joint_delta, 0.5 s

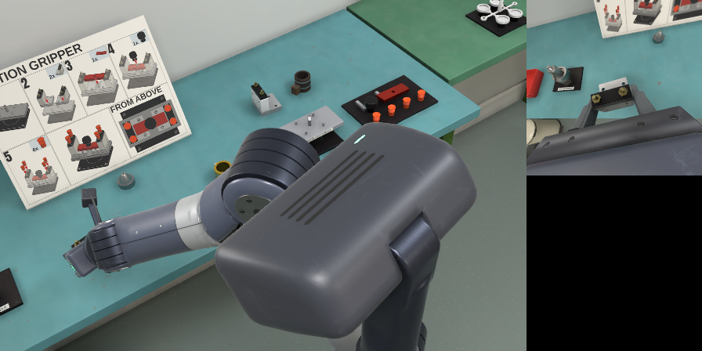R joints -32 28 95 126 -25 73, 563 232 143, 71 5 -71, 7 -100 0, 58. Torso joints 471. Base. Camera -205 353 1030, 57 -38 -73, -63 -77 -9

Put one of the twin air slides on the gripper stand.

R501499502499501501490 B500460500
